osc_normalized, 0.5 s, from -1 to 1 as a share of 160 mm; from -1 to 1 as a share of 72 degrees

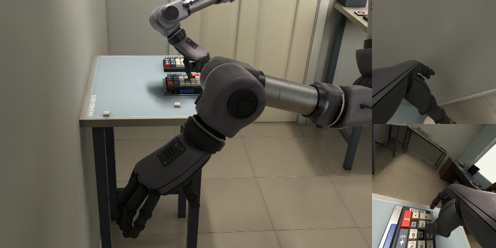R 109 -380 59, -9 0 -100, -78 62 7, 22, tips 14 19 125, 22 70 126, 5 43 74, -11 40 66, -27 37 59. L 487 387 215, 0 0 -100, -100 0 0, 96, tips 15 12 123, 26 -105 124, 5 -106 125, -16 -106 122, -40 -102 103. Base. Camera 656 912 700, -32 -80 -51, -94 35 4

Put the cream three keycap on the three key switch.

[0.694, 0.162, 0.034, -0.021, -0.060, -0.412, 0.61, 0.009, 0.023, -0.007, 0.000, 0.000, 0.000, 0.000, 0.000, 0.000, 0.000, 0.000, 0.000, 0.000, 0.000, 0.000, 0.000, 0.000, 0.000, 0.000, 0.000, 0.000, -1.00, 0.000, 0.000, 0.000, 0.000, 0.000, 0.000, 0.000, 0.000, 0.000, 0.000, 0.000, 0.000, 0.000, 0.000, 0.000, 0.000, 0.000, 0.000]
